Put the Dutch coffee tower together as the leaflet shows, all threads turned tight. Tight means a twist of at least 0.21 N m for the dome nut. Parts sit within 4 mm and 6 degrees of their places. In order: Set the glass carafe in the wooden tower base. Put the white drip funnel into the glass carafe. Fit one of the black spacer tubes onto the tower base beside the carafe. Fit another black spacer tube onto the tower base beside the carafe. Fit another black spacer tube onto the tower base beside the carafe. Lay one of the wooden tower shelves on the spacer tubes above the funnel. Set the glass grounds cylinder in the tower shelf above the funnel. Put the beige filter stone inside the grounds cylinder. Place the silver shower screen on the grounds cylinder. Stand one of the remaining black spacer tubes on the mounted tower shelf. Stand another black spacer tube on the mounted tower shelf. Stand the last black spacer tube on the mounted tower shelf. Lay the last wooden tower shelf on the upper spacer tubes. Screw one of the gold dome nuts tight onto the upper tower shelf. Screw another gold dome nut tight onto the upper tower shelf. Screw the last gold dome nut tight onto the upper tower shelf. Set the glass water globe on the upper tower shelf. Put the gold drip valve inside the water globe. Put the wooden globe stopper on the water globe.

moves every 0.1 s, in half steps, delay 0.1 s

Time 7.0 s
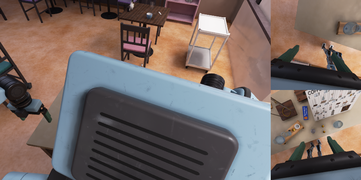C547 R567640341505598518596500470075e624621296 L395662342499600500600501494110e363592274

B509514488
B512518484
B515522480
B517526476
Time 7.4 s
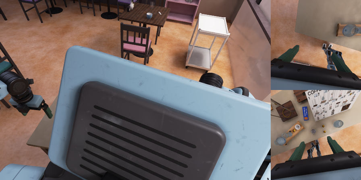C547 R565639342506598518594500467075e621621296 L394662350499600500600501490110e359592282

B519529473
B521531470
B523533469
B524535467
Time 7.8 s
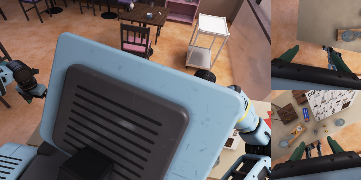C547 R561639345507598517591500459075e613621295 L391662367499600500598501482110e351592303

B524535467
B524535467
B523535468
B522533469
